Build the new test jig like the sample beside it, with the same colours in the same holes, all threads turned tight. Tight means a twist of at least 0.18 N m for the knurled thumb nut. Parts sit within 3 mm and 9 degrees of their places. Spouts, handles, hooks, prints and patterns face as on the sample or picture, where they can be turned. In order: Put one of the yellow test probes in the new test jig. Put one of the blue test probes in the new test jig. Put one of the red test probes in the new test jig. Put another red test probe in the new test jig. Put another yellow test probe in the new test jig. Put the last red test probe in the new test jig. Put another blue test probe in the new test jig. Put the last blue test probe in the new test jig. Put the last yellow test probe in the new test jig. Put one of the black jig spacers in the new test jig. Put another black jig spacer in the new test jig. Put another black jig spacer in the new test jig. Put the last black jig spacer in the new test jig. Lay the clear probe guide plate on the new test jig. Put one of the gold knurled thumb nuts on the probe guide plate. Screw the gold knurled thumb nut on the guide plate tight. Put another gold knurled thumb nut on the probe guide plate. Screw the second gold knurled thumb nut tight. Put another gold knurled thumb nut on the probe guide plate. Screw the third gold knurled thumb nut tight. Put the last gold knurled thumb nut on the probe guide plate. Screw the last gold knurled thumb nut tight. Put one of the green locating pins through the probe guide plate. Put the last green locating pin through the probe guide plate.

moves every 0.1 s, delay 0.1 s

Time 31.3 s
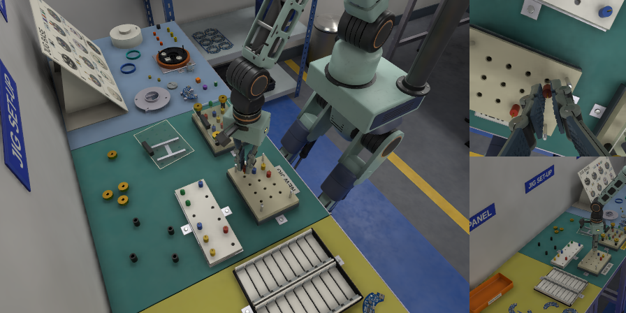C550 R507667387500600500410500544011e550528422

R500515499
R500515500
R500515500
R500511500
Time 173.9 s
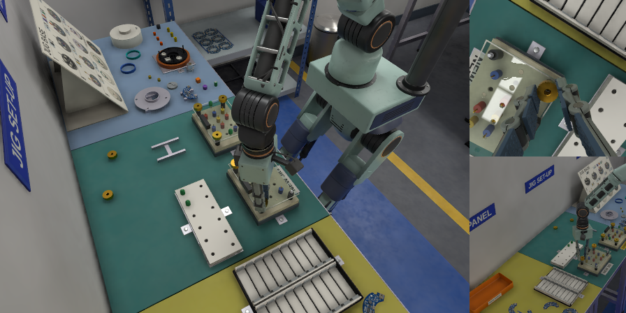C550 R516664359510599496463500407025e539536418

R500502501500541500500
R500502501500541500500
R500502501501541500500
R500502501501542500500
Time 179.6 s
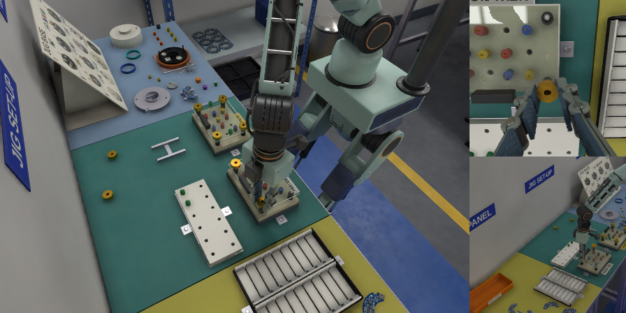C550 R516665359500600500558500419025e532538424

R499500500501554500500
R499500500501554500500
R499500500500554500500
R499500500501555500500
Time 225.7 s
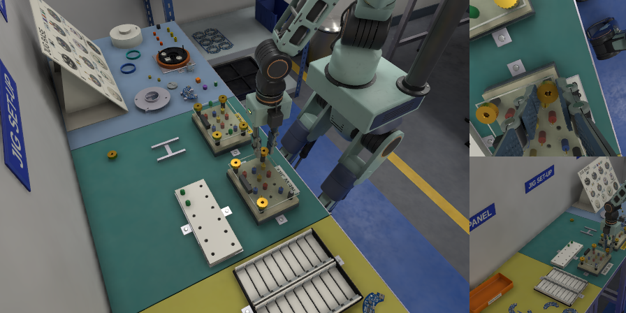C550 R520665400500600500597500526026e570524415

R500500501501552500500
R499500501501552500500
R499500501501553500500
R499500502501553500500
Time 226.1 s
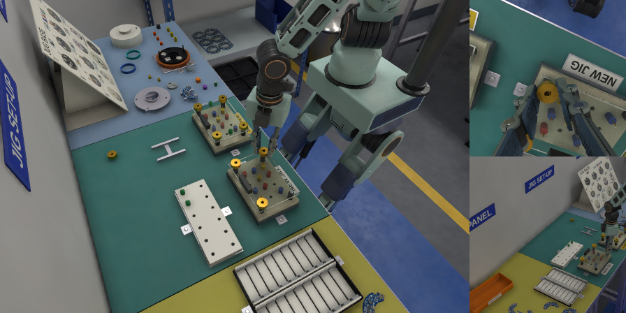C550 R520665400500600499587500451026e575527409

R499500502501548500500
R499500502501530500500
hold
hold
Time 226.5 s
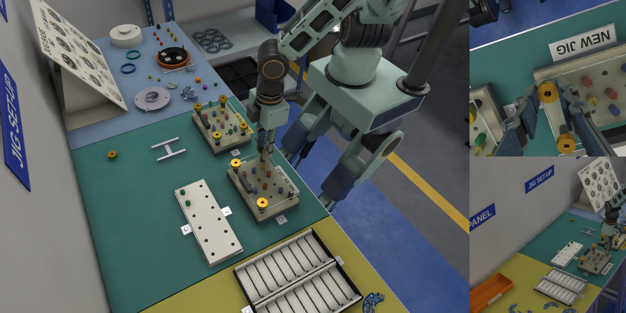C550 R520665400500600499539499408026e579530403

hold
R499500502501500500511
hold
hold
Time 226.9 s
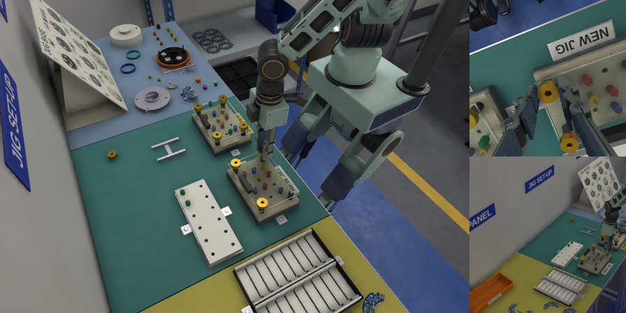C550 R520665400500600500537500407030e579530403

hold
R501500499500487500500
R501500499500467500500
R500500500500453500500
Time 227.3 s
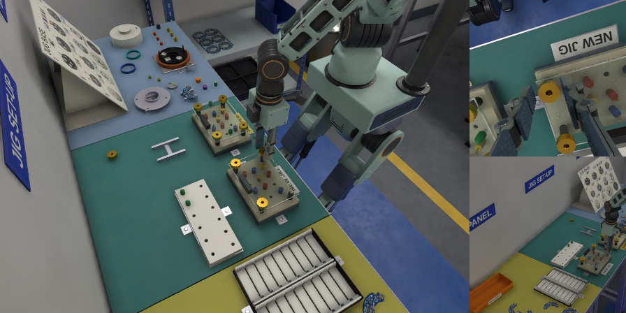C550 R520665400500600500550500413037e579530403

R500500500500448500500
R500500499500448500500
R500499499500448500500
R500499499500448499500
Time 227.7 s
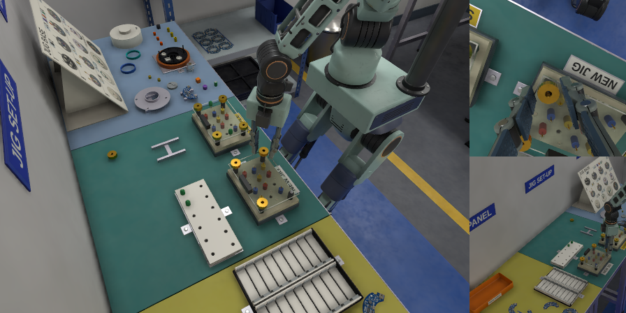C550 R520665400500600500596500472037e574526410

R500500499500448499500
R500500500499448500500
R500500500499448500500
R500500501500448500500
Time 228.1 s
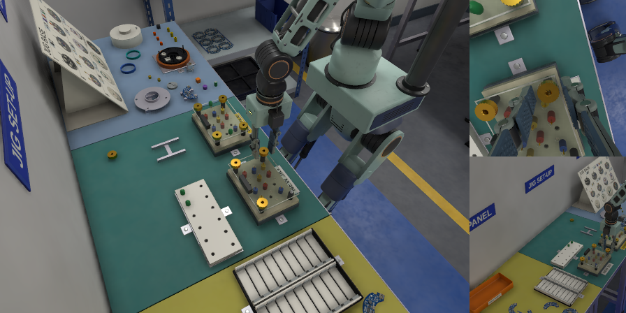C550 R520665400500600500588501548037e569524416

R500500500500448500500
R500500500500448500500
R500500500500448500500
R500499500500448499500
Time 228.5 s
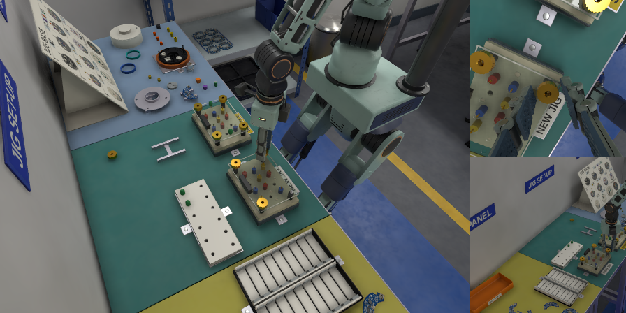C550 R520665400499600500529500596037e565523421

R500499500500448499500
R500500500500448500500
R500501500500448500500
R500500500500448500500
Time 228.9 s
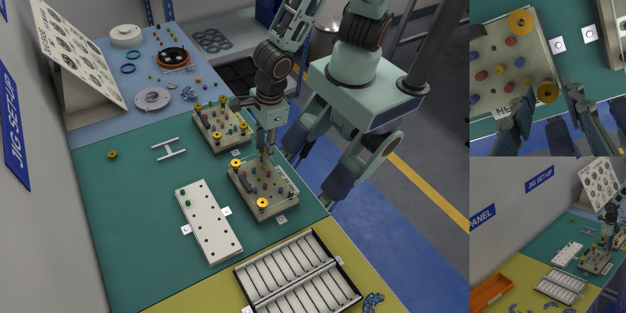C550 R520665400500600500453500588037e562522426

R500500500500448500500
R500500500500449500500e496500506
R500500500500448500500
R500499500500448500500
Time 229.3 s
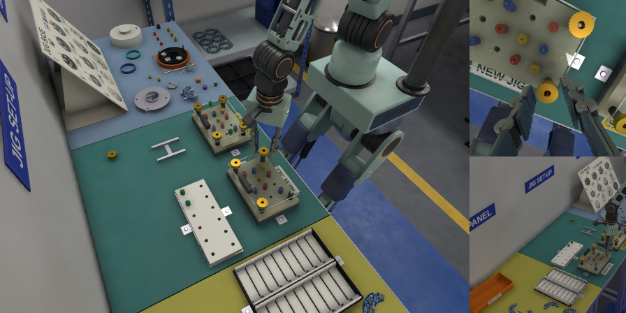C550 R520665400500600500404500530037e559522429

R500500500500449500500
R500500500500448500500
R500500500500448500500
R500500500500448500500
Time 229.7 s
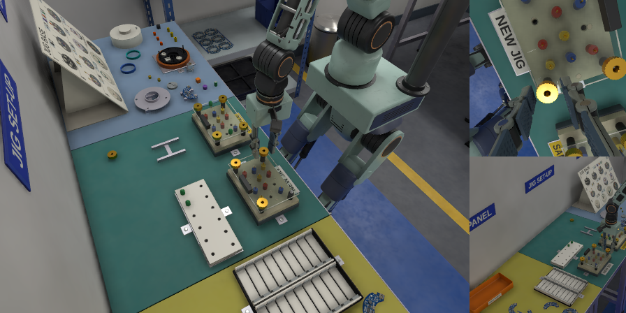C550 R520665400500600500411500454037e557522432

R500500500500448500500
R500500500500448500500
R500500501500448500500
R500500500500460500463
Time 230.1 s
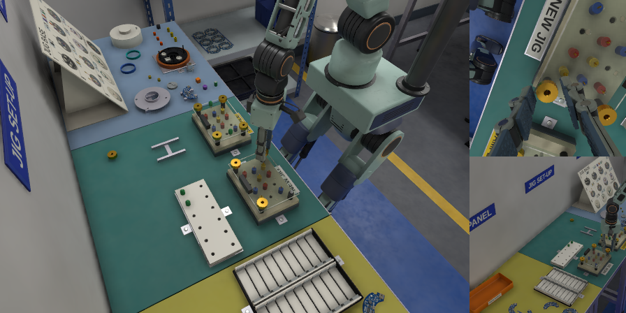C550 R520665400499600500470500405037e554522436

R500500500500481499500
R500500500500495499500
hold
hold
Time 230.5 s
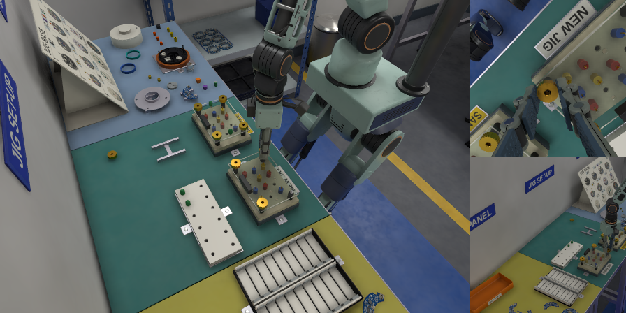C550 R520665400500600500497500400026e552523438

hold
hold
hold
R500500500500522500500
R500500500500544500500
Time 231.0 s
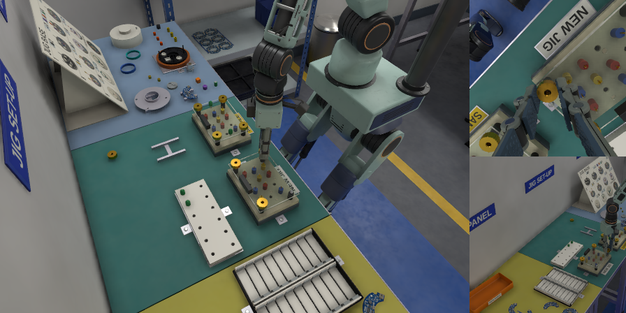C550 R520665400500600500493500400025e552523438

R500500500500552500500e510498488
R500500500500552500500
R500500500500552500500
R500500500500552500500
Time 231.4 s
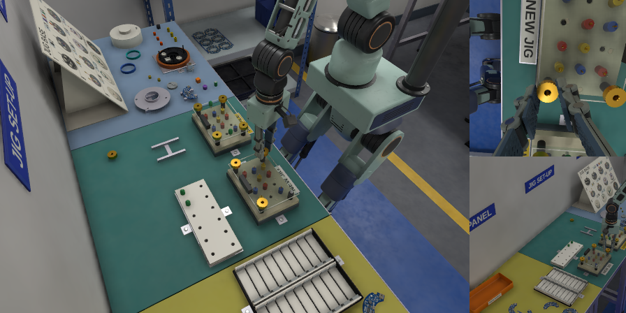C550 R520665401500600500425500433025e556522434

R500500500501552500500
R500500500501552500500
R500500500500552500500
R500500500500552500500
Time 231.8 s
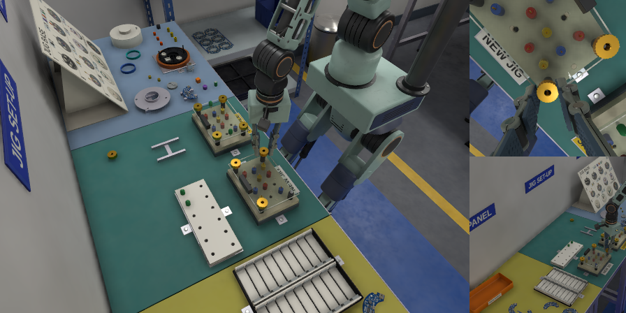C550 R520665400500600500400500505025e558522431

R500500500500552500500
R500500500500552500500
R500500500500552500500
R500500500500552500500
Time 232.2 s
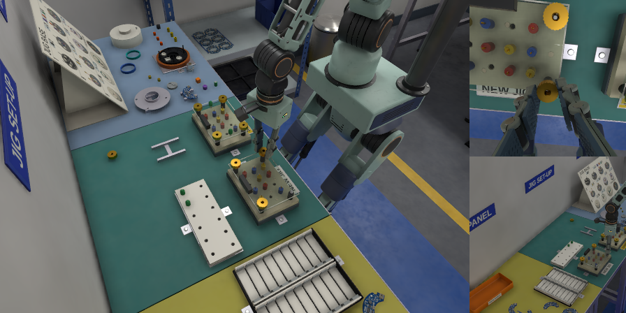C550 R520665400500600500432500574025e561522427

R500500500500553500500
R500500500500552500500
R499500500500552500500
R499500500500552500500
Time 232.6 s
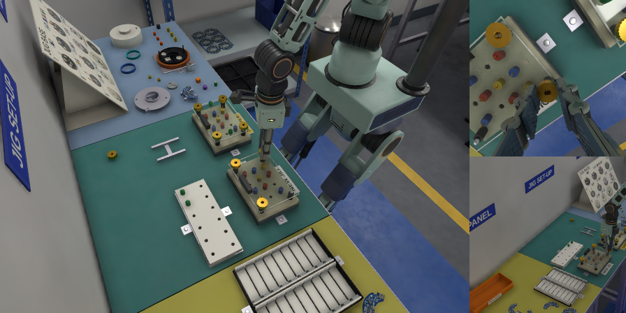C550 R520665400500600500505500600025e564522424

R499500500500551500500
R499500500500552500500
R499500500500552500500
R499500500500552500500
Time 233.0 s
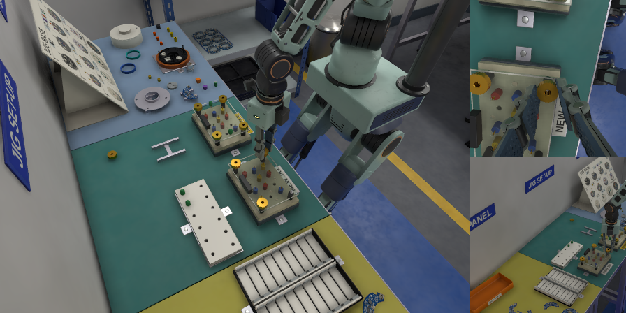C550 R520665400500600500573500568025e567523420

R499500500500552500500
R499500500500552500500e511505484
R499500500500552500500
R499500500501552500500
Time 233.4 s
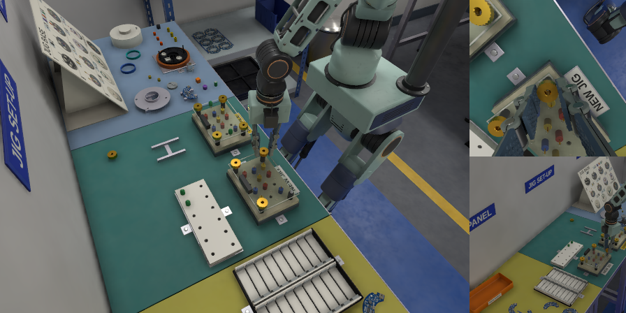C550 R520665400500600499600500497025e571525414

R499500500501552500500
R499500500500553500500
R500500501500552500500
R500500501500548500500
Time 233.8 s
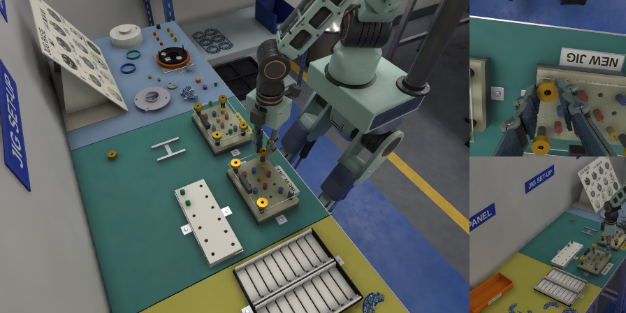C550 R520665400500600500568500427025e576528407

R500500500500530500500
hold
hold
R500500500500500500500
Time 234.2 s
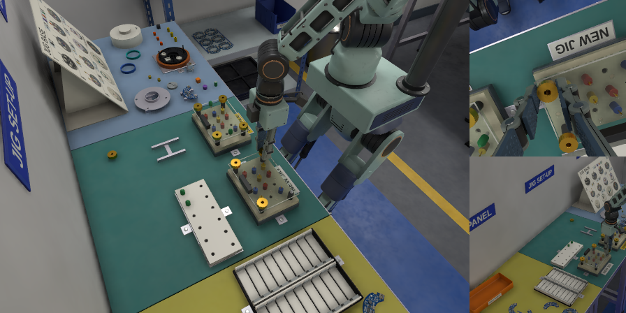C550 R520665400500600500538500407025e579530403

hold
R500500500500500500511
hold
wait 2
R500500500500496500500
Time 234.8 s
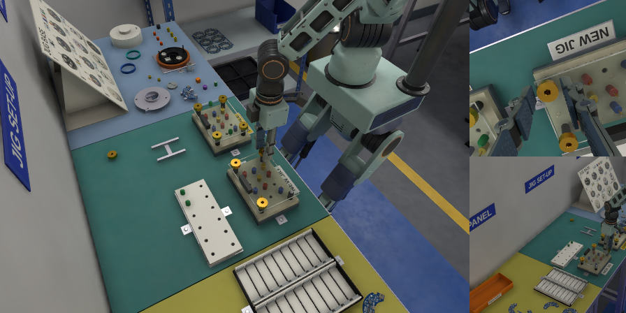C550 R520665400500600500538500407036e579530403

R500500500500478500500
R500500500500459500500
R500499501500450500500
R500499500500448500500
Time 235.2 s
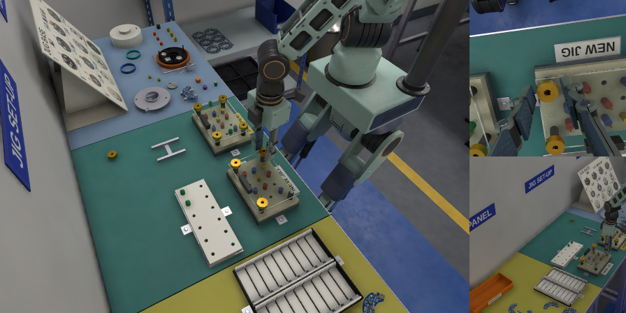C550 R520665400500600500565500424036e577528406

R500500500500448500500
R500500500500447500500
R500500500500448500500
R500500500500449500500
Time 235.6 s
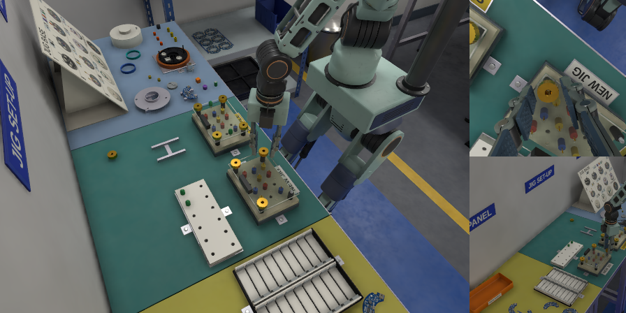C550 R520665400500600500600500492036e572525413

R500500500500449499500
R500500500500448499500
R500500500500448500500
R500500500500448500500
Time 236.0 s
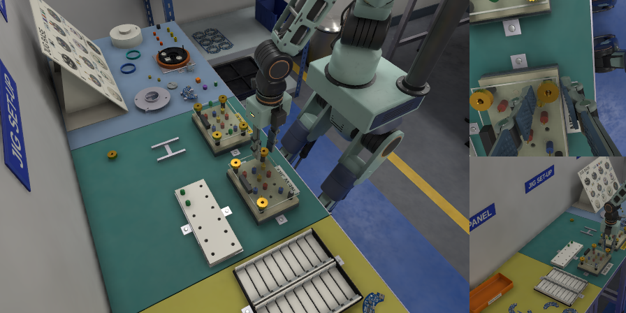C550 R520665400500600500577500564036e567523418

R500500500500448500500
R500499500500448500500
R500499501500448499500
R500500500500448499500
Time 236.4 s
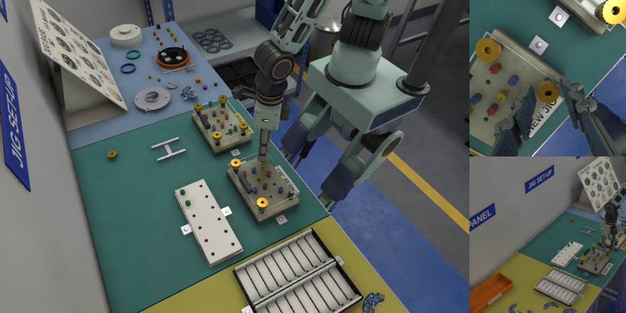C550 R520665400499600500509500600036e564522423

R500501500500448500500
R500500500500448500500
R500500500500448500500
R500500500500448500500e496500506
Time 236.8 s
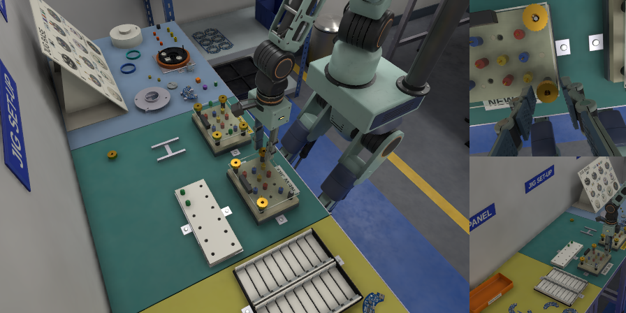C550 R520665400500600500437499578036e561522427

R500500500500448499500
R500499500500448499500
R500500500500448500500
R501500500499448500500
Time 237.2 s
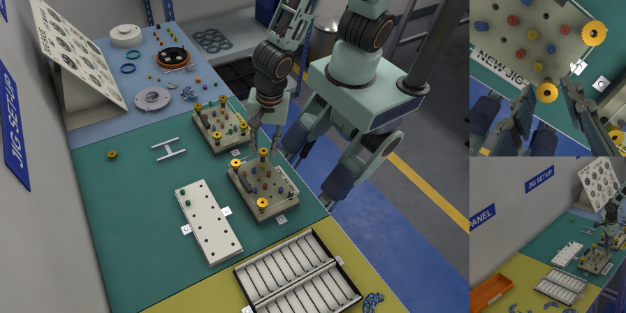C550 R520665400500600500401500511036e559522430

R500500500499448500500
R499500500500447500500
R500500500500447500500
R500500500500448500500
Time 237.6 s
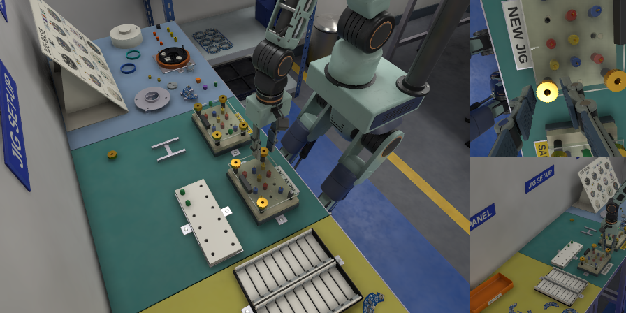C550 R520665400500600500422500437036e556522434

R500500501500449500500
R500500500500452500463
R500500500500469500500
hold
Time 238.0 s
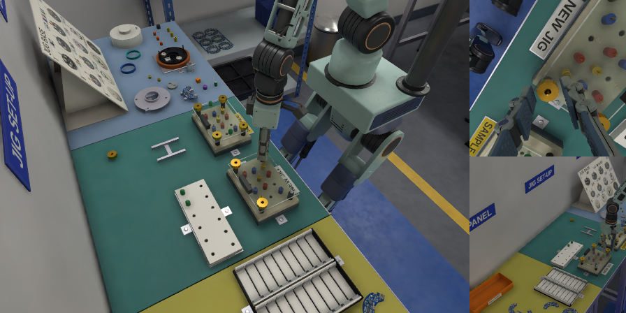C550 R520665401500600500487500401036e553522438

hold
hold
hold
hold
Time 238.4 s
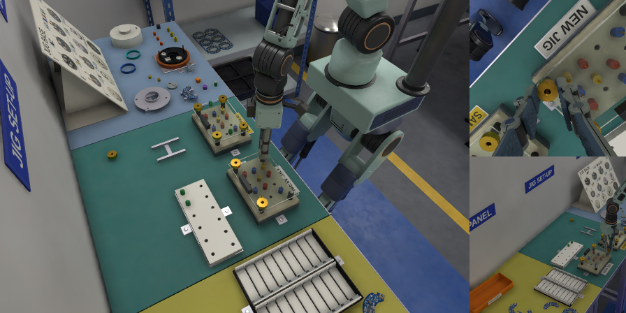C550 R520665400500600500496500400025e552522438

hold
R500500500500521500500
R500500501500543500500
R500500501500552500500e509498489
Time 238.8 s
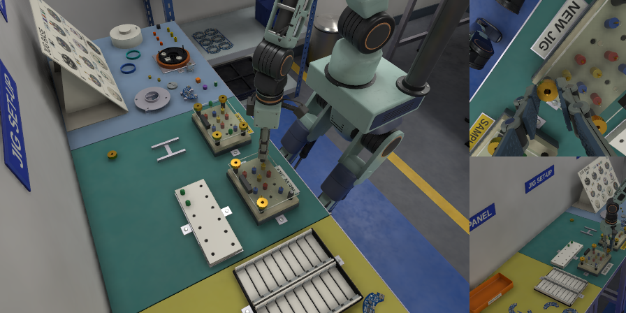C550 R520665401500600500475500403025e553522437

R500500501500552500500
R500500501500552500500
R500500501500552500500
R500500500500552500500
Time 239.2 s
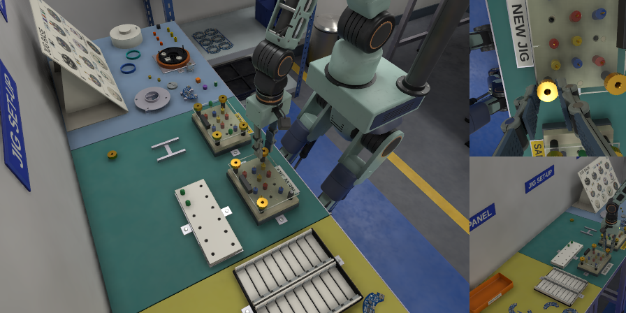C550 R520665401500600500414500449025e556522433

R500500500500552500500
R500500500500553500500
R500500500500553500500
R500500500500553500500
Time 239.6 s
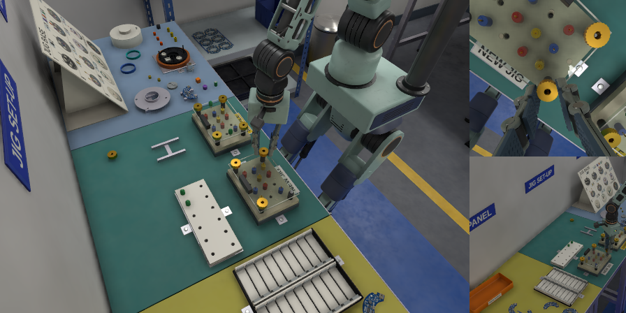C550 R520665401500600500403500524025e559522430

R500500500500552500500
R500500500500552500500
R500500500500552500500
R500500499500552500500
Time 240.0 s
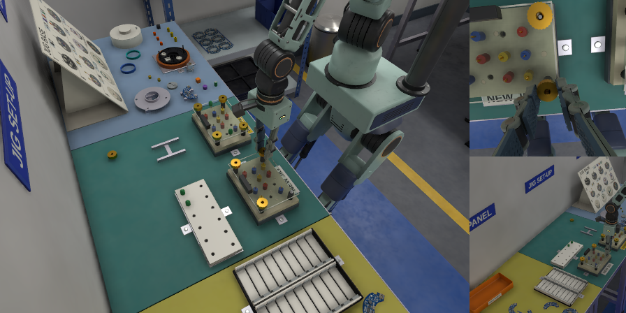C550 R520665400500600500448500586025e562522427

R500500499500552500500
R499500499500552500500
R499500499500552500500
R499500500500552500500
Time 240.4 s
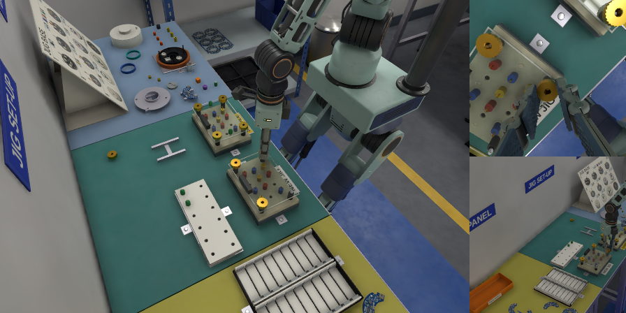C550 R520665400500600500524500597025e564522423

R499500500500552500500
R499500500500552500500
R499500500500552500500e511504485
R499500500500552500500
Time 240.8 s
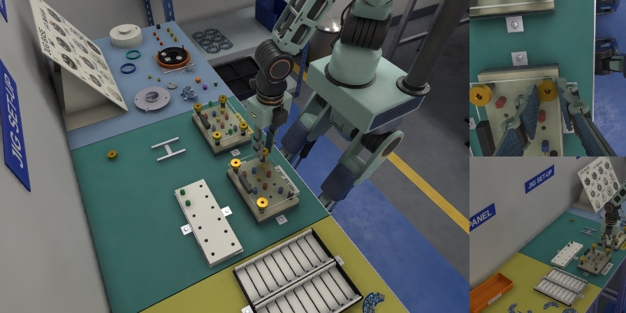C550 R520665400500600500585500553025e568523419

R499500500501553500500
R499500500501553500500
R499500500501552500500
R499500500501552500500
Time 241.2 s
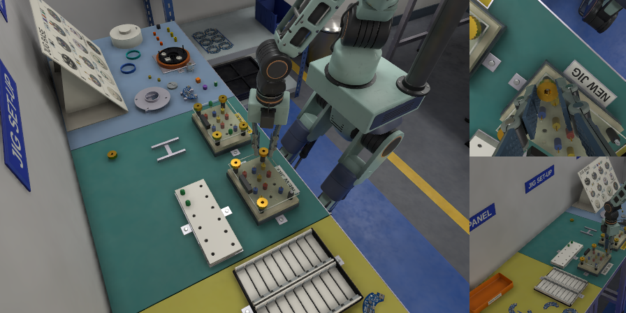C550 R520665400500600500597500477025e572525413

R499500500500552500500
R499500501500552500500
R499500501501549500500
R499500500501531500500
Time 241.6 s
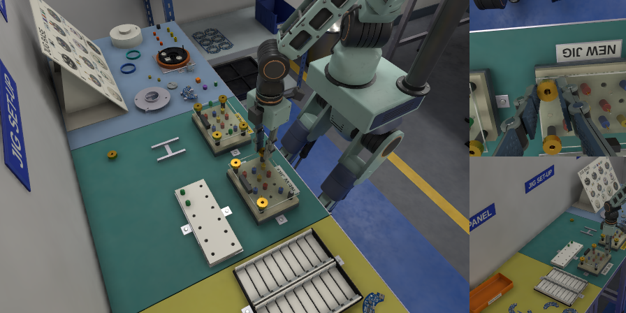C550 R520665400500600500554500416025e577528406

hold
hold
hold
R499500500500499500512
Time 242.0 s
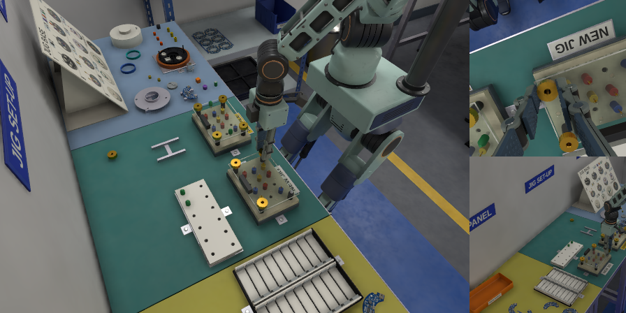C550 R520665400500600500537500407025e579530403

hold
hold
hold
R501500501501487500500
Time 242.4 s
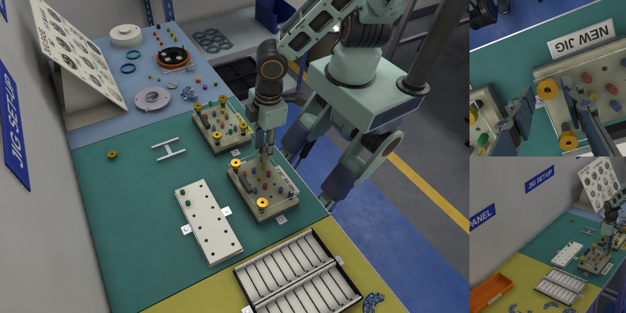C550 R519665400500600500538500407037e579530403

R501500501500465500500
R501500500500450500500
R501500500500445500500
R501500500500445500500
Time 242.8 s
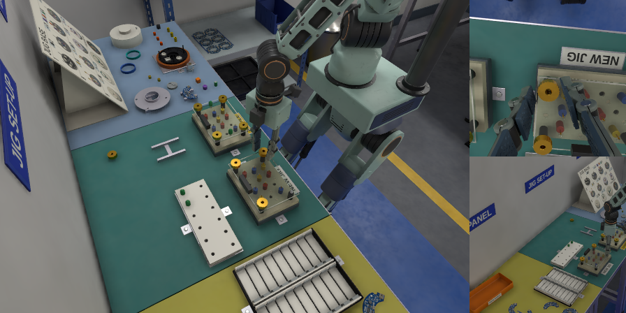C550 R520665400500600500580500440037e576528407

R500500500500444500500
R500500500500444499500
R500499500500444499500
R500499500499445500500
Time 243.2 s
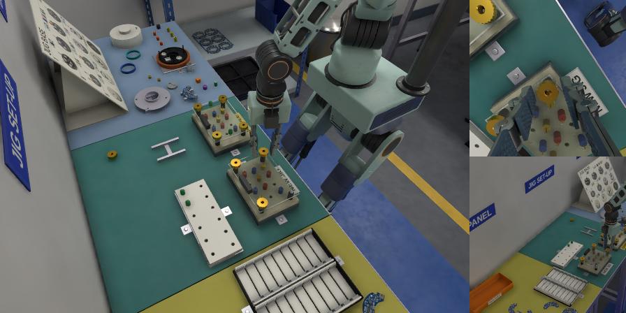C550 R520665400500600500598500520037e571525414

R500500500499445500500
R500500500500444500500
R500500500500444500500
R500500500500444500500
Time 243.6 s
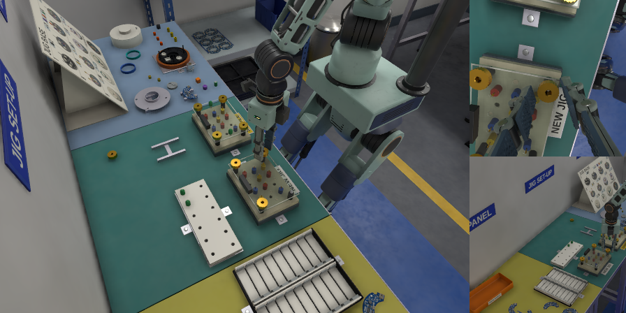C550 R520665400499600500551500586037e566523420

R500500500500445500500
R500500500500444499500
R500500500500444499500
R500500500500444500500
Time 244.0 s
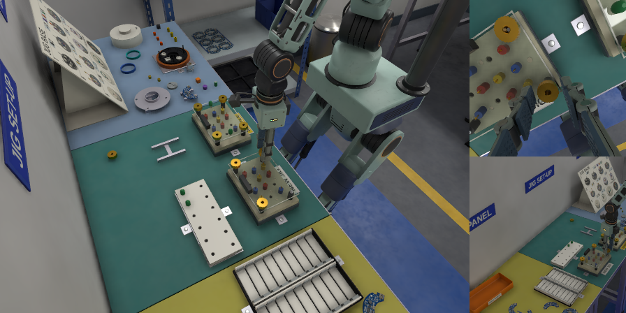C550 R520665400500600500470500595037e563522425

R500500500500445500500
R500500500500445500500
R500500500500444500500e496500506
R500500501500445500500
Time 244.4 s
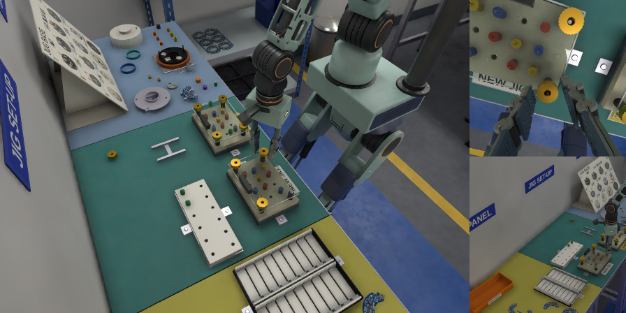C550 R520665400500600500409500542037e559522429

R500499500500445500500
R500499500500444500500
R500500500500444500500
R500500500500444500500
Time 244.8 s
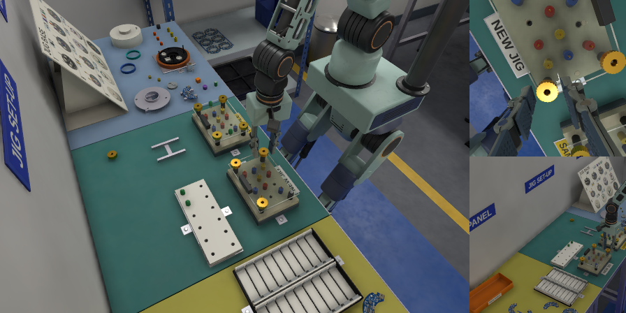C550 R520665400500600500408500461037e557522432

R500500500499444500500
R500500500499445500500
R500500501500445500500
R500500500500456500463
